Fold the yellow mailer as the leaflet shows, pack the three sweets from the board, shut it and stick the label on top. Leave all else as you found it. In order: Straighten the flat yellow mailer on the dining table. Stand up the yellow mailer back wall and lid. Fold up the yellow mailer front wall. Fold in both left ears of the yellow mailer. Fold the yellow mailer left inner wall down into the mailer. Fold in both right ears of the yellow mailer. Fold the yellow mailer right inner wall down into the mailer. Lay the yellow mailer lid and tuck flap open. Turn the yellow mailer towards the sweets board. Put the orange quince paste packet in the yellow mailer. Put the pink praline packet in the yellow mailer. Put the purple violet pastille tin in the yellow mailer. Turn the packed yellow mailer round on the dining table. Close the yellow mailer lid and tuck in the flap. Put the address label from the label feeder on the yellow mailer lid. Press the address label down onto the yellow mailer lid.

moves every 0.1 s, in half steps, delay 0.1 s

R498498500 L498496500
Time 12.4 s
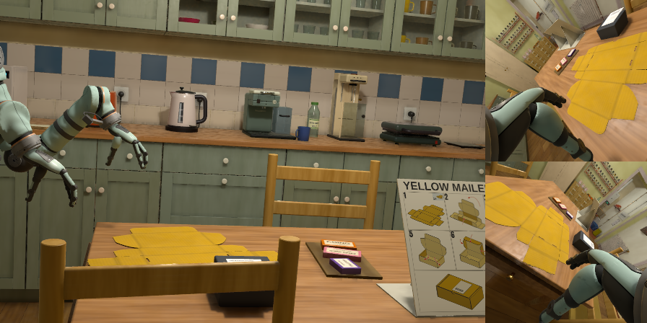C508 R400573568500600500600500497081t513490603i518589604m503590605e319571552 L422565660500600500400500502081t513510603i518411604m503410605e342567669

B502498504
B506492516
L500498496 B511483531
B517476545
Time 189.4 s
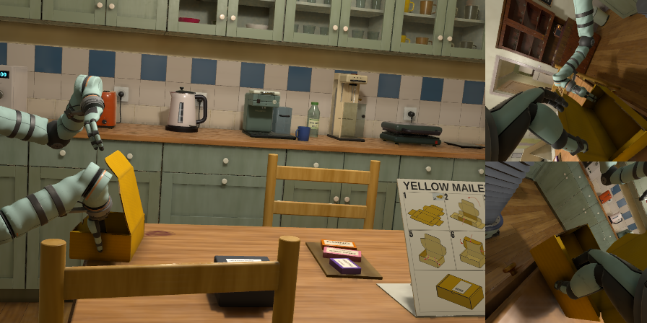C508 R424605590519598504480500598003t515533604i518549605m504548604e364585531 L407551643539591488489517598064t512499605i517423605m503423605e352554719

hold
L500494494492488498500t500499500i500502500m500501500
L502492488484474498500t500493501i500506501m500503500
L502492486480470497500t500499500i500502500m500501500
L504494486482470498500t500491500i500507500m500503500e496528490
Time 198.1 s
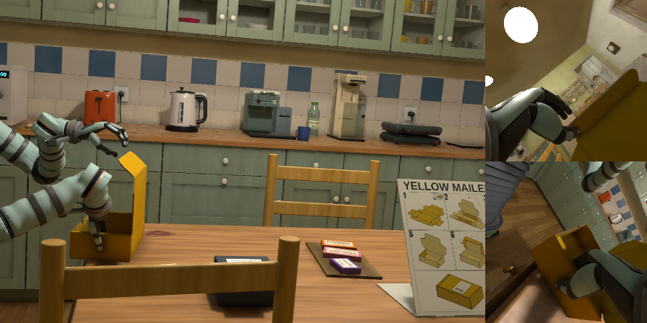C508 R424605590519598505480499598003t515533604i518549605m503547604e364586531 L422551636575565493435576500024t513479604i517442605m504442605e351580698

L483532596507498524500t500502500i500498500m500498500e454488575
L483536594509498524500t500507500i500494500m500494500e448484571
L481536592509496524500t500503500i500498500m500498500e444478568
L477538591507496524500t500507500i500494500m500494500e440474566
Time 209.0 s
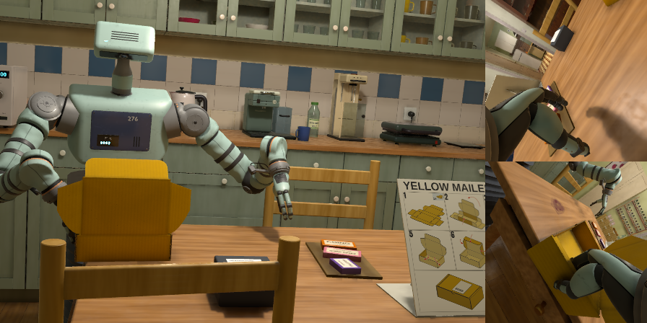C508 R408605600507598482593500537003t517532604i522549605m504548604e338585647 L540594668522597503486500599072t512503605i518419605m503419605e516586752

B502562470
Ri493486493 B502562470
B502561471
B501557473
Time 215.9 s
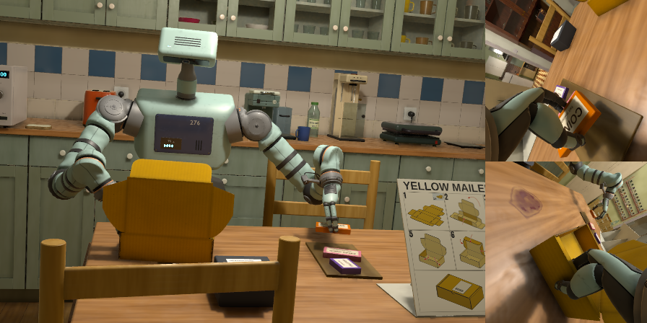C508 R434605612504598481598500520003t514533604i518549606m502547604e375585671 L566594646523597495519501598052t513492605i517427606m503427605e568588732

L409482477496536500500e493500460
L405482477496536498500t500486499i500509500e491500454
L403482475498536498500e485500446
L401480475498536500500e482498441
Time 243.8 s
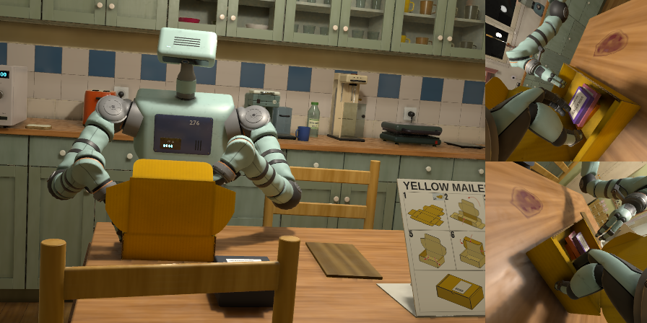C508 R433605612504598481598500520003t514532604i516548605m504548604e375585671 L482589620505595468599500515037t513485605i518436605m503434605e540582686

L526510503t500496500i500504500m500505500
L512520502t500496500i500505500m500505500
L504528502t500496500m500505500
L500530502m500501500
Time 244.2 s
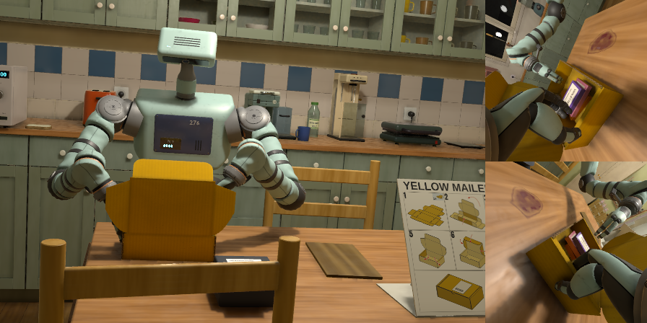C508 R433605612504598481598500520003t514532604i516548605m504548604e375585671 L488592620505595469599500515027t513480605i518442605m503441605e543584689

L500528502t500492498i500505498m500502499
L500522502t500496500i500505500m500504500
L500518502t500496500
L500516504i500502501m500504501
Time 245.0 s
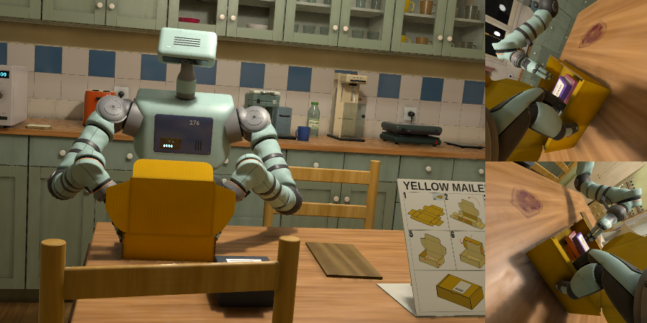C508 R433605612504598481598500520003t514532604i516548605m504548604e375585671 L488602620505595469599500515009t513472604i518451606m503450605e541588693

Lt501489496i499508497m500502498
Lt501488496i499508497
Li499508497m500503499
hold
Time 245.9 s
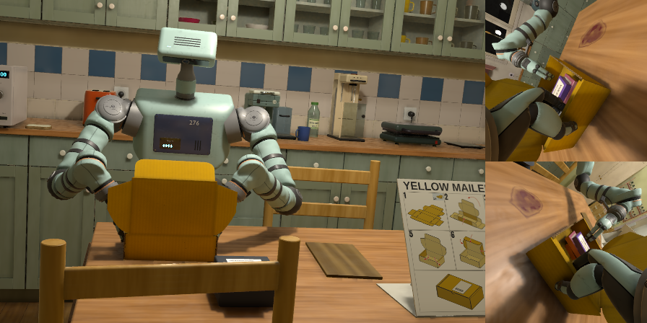C508 R434605611504598482597500522003t514532604i516548605m504548604e374585670 L489602621505595469599500517006t513470604i518452605m503451604e540588694

B494460540
B493452549
B492445555
B491440560
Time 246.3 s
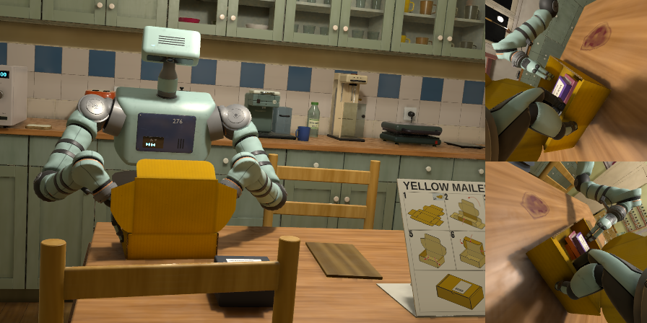C508 R434605611507598482594500535003t514532604i516548605m504548604e367585662 L487602628510595470595500530006t513470604i518452605m503451604e530588706

B491437564
B491436565
B491436565
B492438563
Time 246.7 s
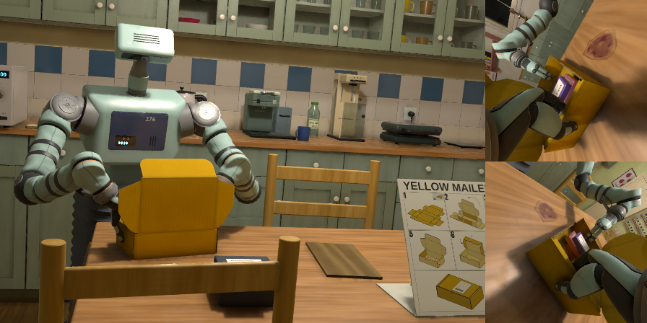C508 R434605610510598484585500553003t514532604i516548605m504548604e359585647 L483602637516595473588500548006t513470604i518452605m503451604e510588722

B492442559
B493448553
B493455545
B494463537
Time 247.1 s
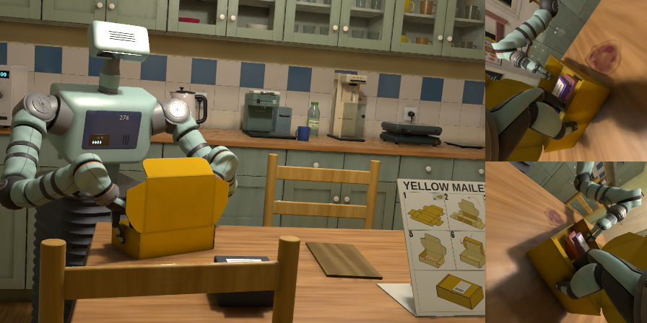C508 R435605609513598486574500567003t514532604i516548605m504548604e355585632 L478602644520595476578499563006t513470604i518452605m503451604e489588733

B496473528
B497483517
B498493507
B500494507
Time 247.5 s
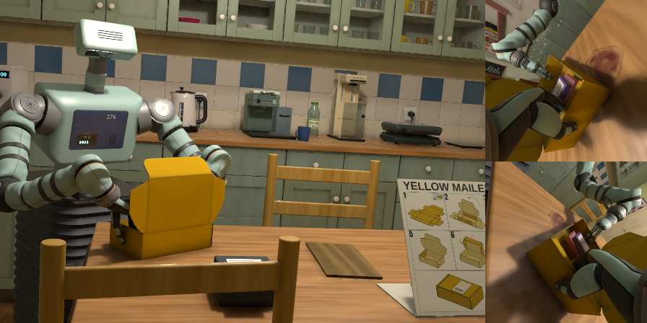C508 R435605608514598487569500573003t514532604i516548605m504548604e353585624 L475602646522595478573499569006t513470604i518452605m503451604e478589737

B501486517
B501474531
B502464542
B503455552
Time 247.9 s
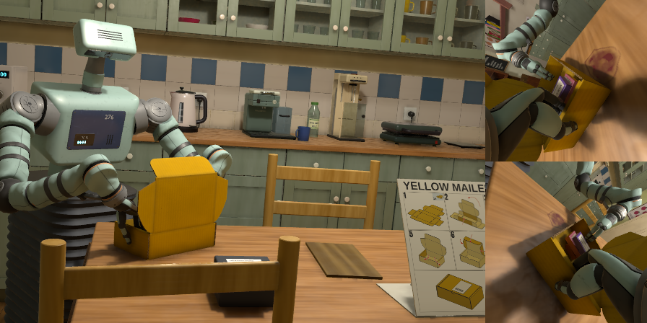C508 R439605608514598488564500577003t514532604i516548605m504548604e355585619 L476602649523595479568500574006t513470604i518452605m503451604e473588738

B504448560
B504442567
B505439572
B506438574
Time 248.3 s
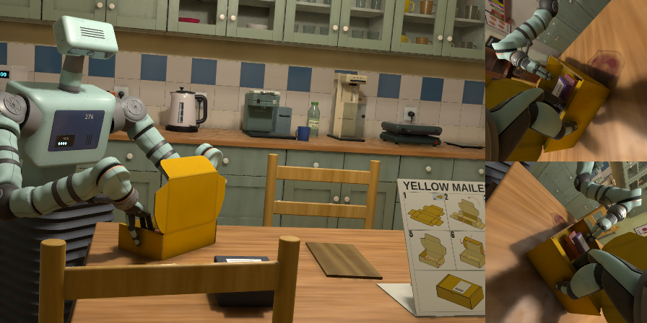C508 R446605606517598491548500588003t514532604i516548605m504548604e361585602 L474602654527595484552500585006t513470604i518452605m503451604e456588741

B506438573
B505439570
B504443566
B504449559
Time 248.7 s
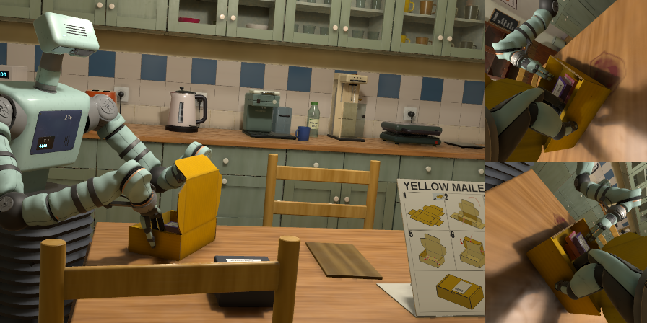C508 R455605606518598495527500596003t514532604i516548605m504548604e373585583 L472602658530595490532500595006t513470604i518452605m503451604e434588739

Lm501503498 B503457551
B502466541
B501476529
B500486516
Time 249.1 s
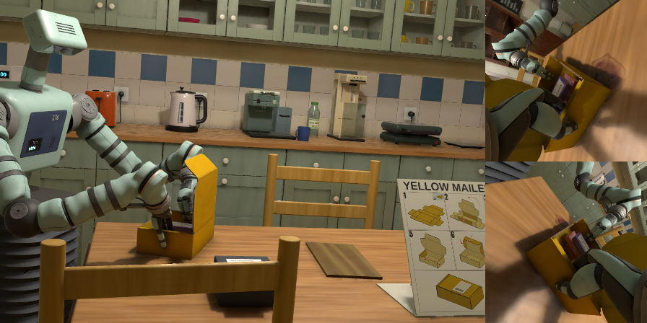C508 R461605607519598498512500599003t514532604i516548605m504548604e385585571 L470602661531595495518499598005t513470604i518452605m504452604e420589736

B500494507
B499492507
B498483515
B497472525
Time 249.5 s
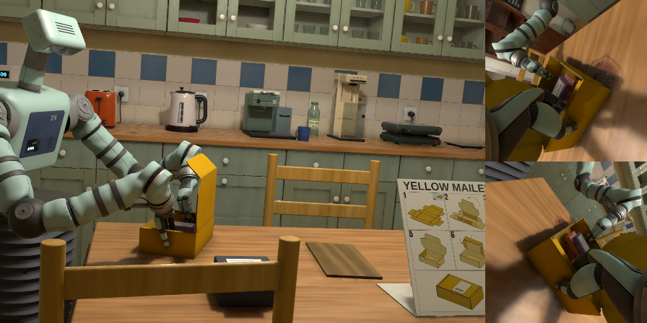C508 R462605608519598498509500600003t514532604i516548605m504548604e387585569 L470602663531595495514500599005t513470604i518452605m504452603e416588734

B497462533
B496453540
B496446547
B496441552
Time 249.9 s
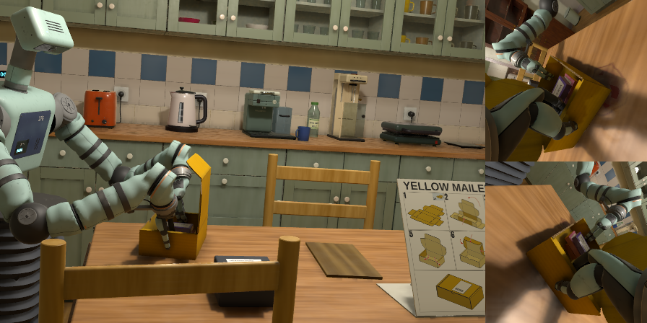C508 R463605604519598501498500600003t514532604i516548605m504548604e392585559 L464602660531595499503500600005t513470604i518452605m504452603e405588727

B496437555
B495435557
B495435557
B496437555
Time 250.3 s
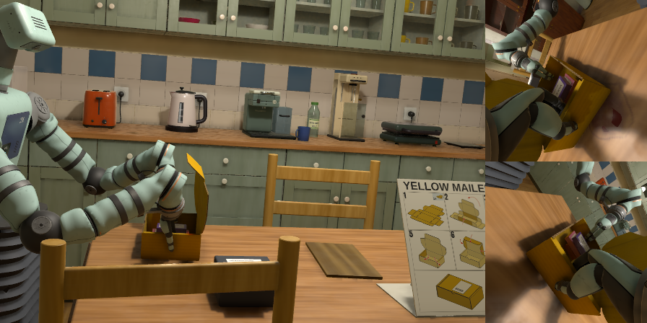C508 R465605601519598504481500598003t514532604i516548605m504548604e403585544 L457602656531595505486500599005t513470604i518452605m504452603e387588712

B496440552
B496445548
B497452543
B497460536
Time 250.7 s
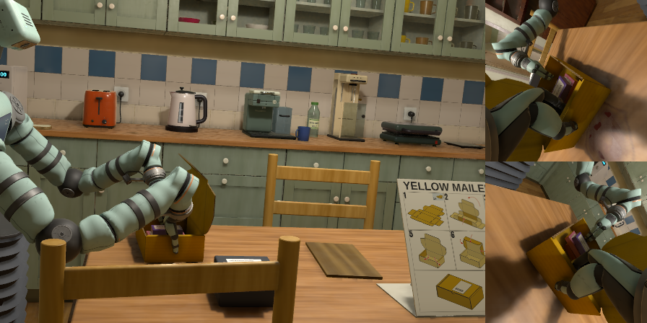C508 R468605597518598507465500594003t514532604i516548605m504548604e416585532 L452602650530595510471499596005t513470604i518452605m504452603e373588694

B497469527
Lt502488496m500503499 B498479518
B499490509
hold
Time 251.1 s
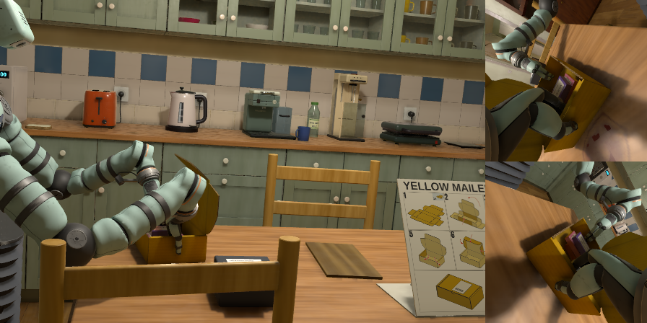C508 R470605596517598508458500591003t514532604i516548605m504548604e424585526 L449602648529595512464499593005t513470604i518452605m504452604e367589684

hold
hold
hold
Rt502526487
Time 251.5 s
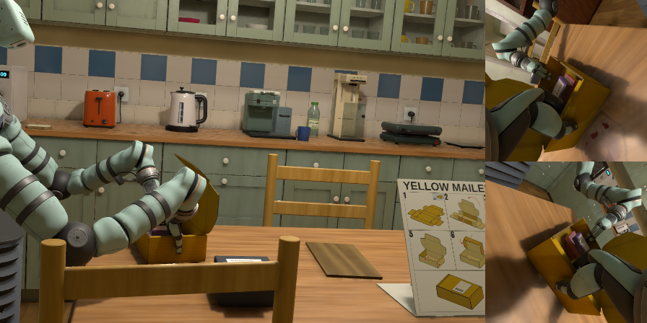C508 R470605597517598508458500591003t514532604i516548605m504548604e425585526 L449602648529595512463500593005t513470604i518452605m504452604e367588684

Rt501513495i501490496m500496498
Rt500499500i500501500m500500501 Lt501489496i499507498
Rm500501500 Lt501495499i500503499m500501500
Rt500499500i499502500m500502500 Lt500501500i500500499m500500499
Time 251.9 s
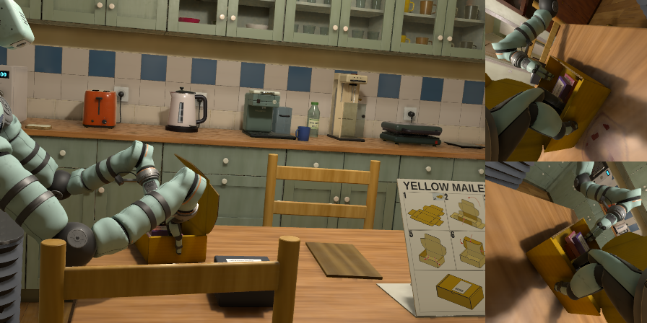C508 R470605597517598508458500591006t514530604i516549605m504549605e425585526 L449602648529595512464500593005t513470604i518452605m504451604e367588684

Li500500499m500499500
Lt500499500i500501500m500501500
Rt500497500i500503500m500503500 Lt500499500i500500501m500499500
Rt500497499 Lt500501500i500499500m500498500
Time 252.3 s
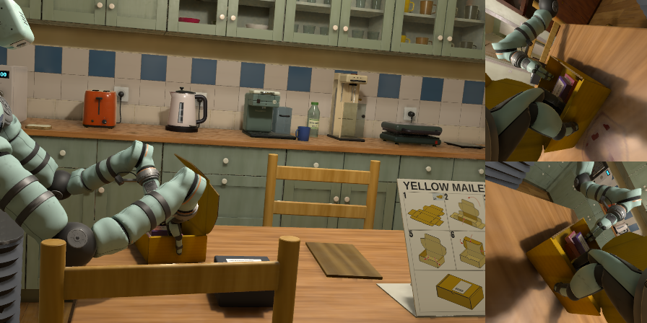C508 R470605597517598508458500591009t514529604i516551605m504551605e425585526 L449602648529595512464500593008t513471604i518451605m504451604e367588684

Rt500497499m500502500 Lt500502500i500498500m500497500
Rt500497500i501501500 Lt500502499i500498499m500498500
Rt499498501 Lm500501500
Rt499498501i501501500m500501501 Lt500501500i500499500m500501500
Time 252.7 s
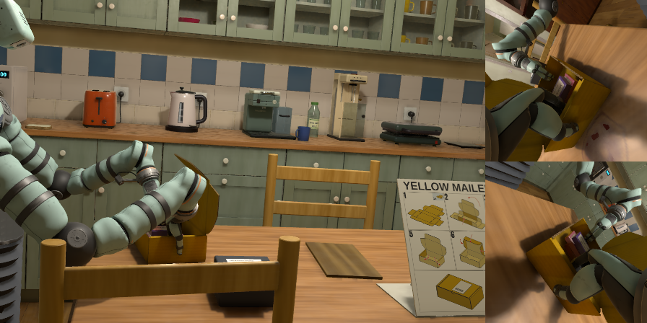C508 R470605597517598508458500591015t514526604i516554605m504553605e425585526 L449602648529595512464500593012t513473604i518449605m504448604e367588684

R498484500t499497501i501502500m500503501 L498486500t500504501i500496501m500497501
R498464500t500499500i501500500m500501500 L498470500t500502501i500497501m500497501
R498452500t500496500i501504500m500504500 L498460500t500506500i500494500m499493501
R498448500t500499500i501501500m500501500 L498458500t500502500i500498500m499497500
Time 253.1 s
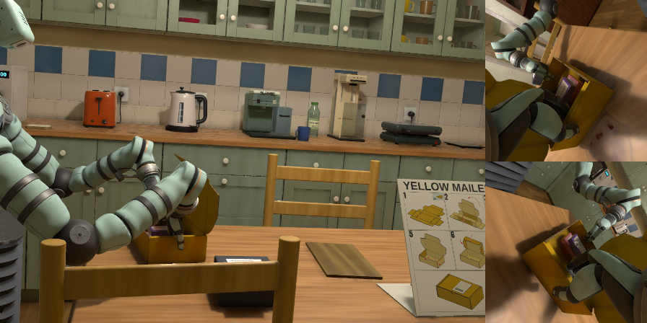C508 R470600597517598508458500591019t513524605i517555605m504555605e426583526 L449598648529595512463500593017t513476604i518446605m504446605e368587685

R497450497t500495500i500505500m500505500 L498458501500500498500t500505500i500495500m500495500
R497452497503500497500t500498500i500502500m500502500 L496460501501500496500t500502500i500498500m500498500
R496458493507500489500t500495500i500505500m500505500 L491464502502500490500t500506500i499495500m500494500
R495466486513500481500t500498500i500502500m500502500e487514488 L486468505503502482500t500502500i499498500m500498500
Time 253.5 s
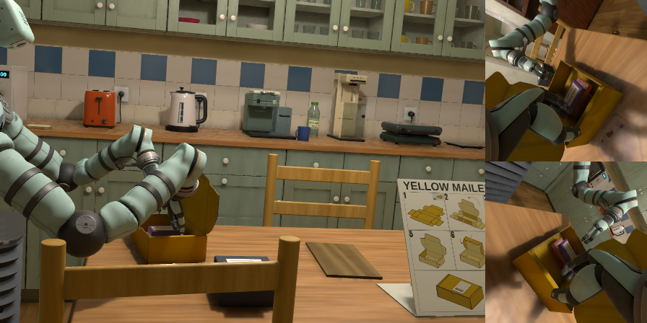C508 R470590596520598510459499591026t513520605i518559605m503559605e430578524 L449590648532594513463500593026t513480604i518441605m504441605e370583688

R494470484517500475500t500495500i500505500m500505500e477528486 L483472508504502476500t500505500i500495500m500495500e478520498
R492472483517500473500t500498500i500502500m500502500e475530485 L483472508505502474500t500502500i500498500m500498500
R494474484517500473500t500495500i500504500m500504500e472530487 L486474507505502474500t500506500i500495500m500495500
R496474484517500473500t500498500e471528491 L485474509505502474500t500502500i500498500m500498500
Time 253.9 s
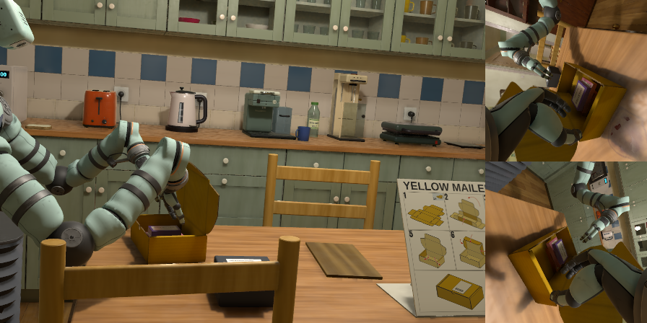C508 R469584593538590521458496591034t513516605i518563605m503563605e425583520 L446583650548586515465503594034t513484604i518437605m503437605e365586688

R494474484517500473500t500495500i500505500m500505500e469528492 L483474508505502474500t500505500i500495500m500495500
R494474484517498473500t500498500i500503500m500503500e468530496 L483474508505502474500t500501500i500498500m500497500
R494474484517498473500t500495500i500504500m500504500e467530500 L483474508505502472500t500506500i500495500m500495500
R494476484517500473500t500497500i500502500m500503500e467530502 L485474509505502472500t500503500i500498500m500497500
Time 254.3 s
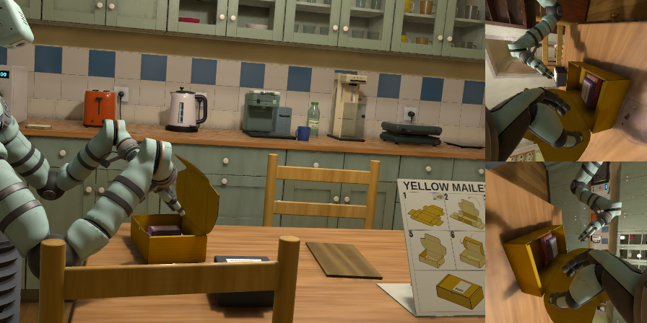C508 R469578590555577533456493590042t512512605i518567605m503567605e418589517 L444578652565574517468507594043t513488604i518433605m503432605e359590688

R496476484517500475500t500495500i500504500m500504500e466530504 L485474509505502474500t500506500i500495500m500496500
R496476484517500475500t500493500i500507500m500507500 L486476507504502476500t500507500i500494500m500494500
R497480489513500481500 L490482506503500482500i500494500
R497490495506500491500 L495490503
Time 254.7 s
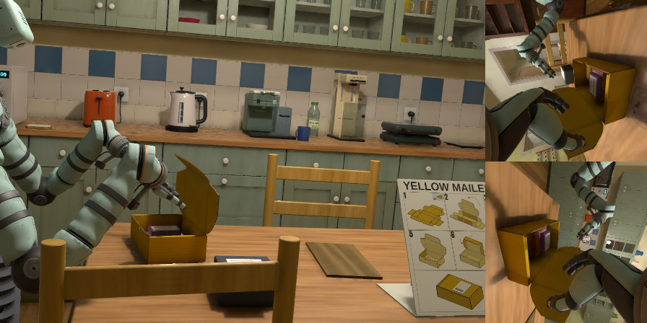C508 R468573587568561542455490589054t512506605i518573606m503573605e411596517 L441572654578560518471510595055t512494604i518427606m503427605e352595686

R499496498m500501500 L498496500500500498500
hold
hold
hold
hold
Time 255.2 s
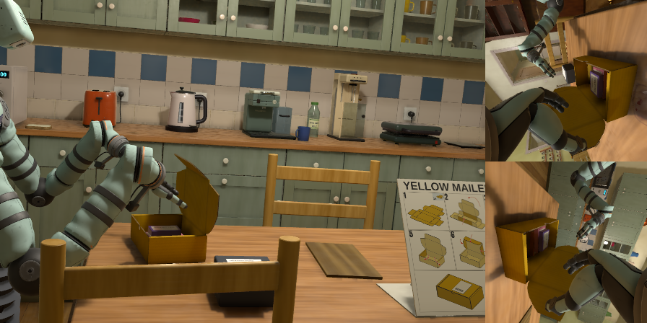C508 R469572586569558543454489588059t512504605i518575605m503575605e409597517 L441572654579559518470510595060t512497604i518425605m503425605e351596685

hold
hold
L498498501
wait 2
R500496500500498500500 L500496500500502500500
R511496505498486501500 L517492506499514506500
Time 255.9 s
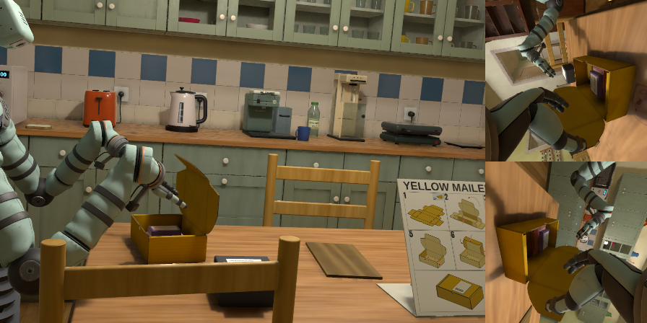C508 R469572586569558543454489588059t512504605i518575605m503575605e409597517 L441572654579559518470510595060t512497604i518425605m503425605e351596686

R523494508495472505500 L536490513499528512500
R529492509495466505500 L543490517500534515500e552450530
R529492509495466505500 L545488518501532513500
R527492509493466504500 L551488519500522508500
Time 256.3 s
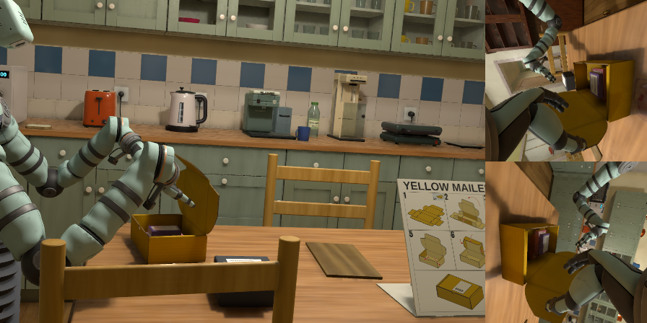C508 R473572588559562552440490579059t512504605i518575605m503575605e417591517 L448571656576565504487509599060t512497604i518425605m503424605e359588691

R527490509493466504500 L557492521499510504500
R527490509495466505500 L547494510500504502500
R530490512495468505500 L532496496
R543492517495480503500 L522496479
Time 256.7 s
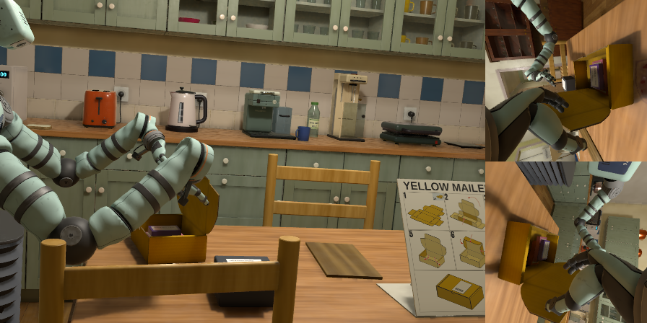C508 R479571591541566563421491561059t512504605i518575605m503575605e428579519 L460570660573568495498509600060t512497604i518425605m503424605e369579692

R550494523498490501500 L517496467
R537496526e522470549 L508496477
R518498525e510486540
R498496532
